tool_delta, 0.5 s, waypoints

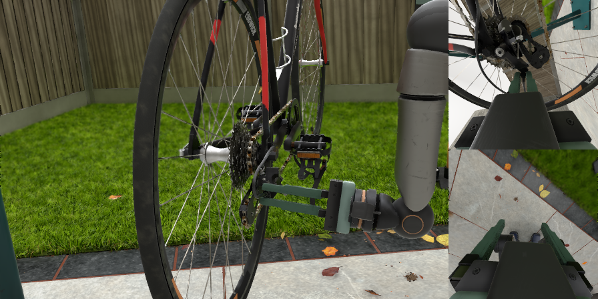R 503 142 1199, 0 100 0, 86 0 52, 80. L 54 307 752, -95 -13 27, -20 95 -25, 12. Camera 736, -2 28 96, 100 7 0

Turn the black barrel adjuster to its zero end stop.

R500500500 L499501498500499500511
